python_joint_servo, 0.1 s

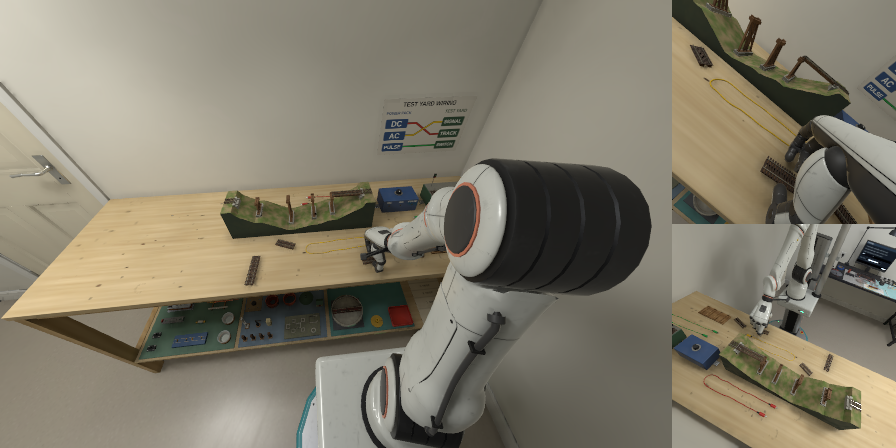R joints 14 6 142 98 15 -122, 510 -44 11, 0 0 -100, 99 11 0, 25, tips 24 34 155, 24 99 157, 9 62 105, -14 57 94, -30 56 85. Torso joints 498. Base. Camera 21 148 726, 69 -7 -72, -10 -99 0
arm.servo_j([0.247, 0.099, 2.472, 1.712, 0.253, -2.135])
arm.gripper.move(0.025)
arm.move_thumb(0.024, 0.034, 0.155)
arm.move_index(0.024, 0.099, 0.157)
arm.move_middle(0.009, 0.062, 0.105)
arm.move_ring(-0.014, 0.057, 0.094)
arm.move_little(-0.030, 0.056, 0.085)
torso.move(0.498)
base.move(0.000, 0.000, 0.000)

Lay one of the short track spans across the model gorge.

arm.servo_j([0.253, 0.128, 2.472, 1.831, 0.268, -2.273])
arm.gripper.move(0.021)
arm.move_thumb(0.024, 0.037, 0.155)
arm.move_index(0.024, 0.097, 0.157)
arm.move_ring(-0.014, 0.058, 0.093)
arm.move_little(-0.030, 0.056, 0.084)
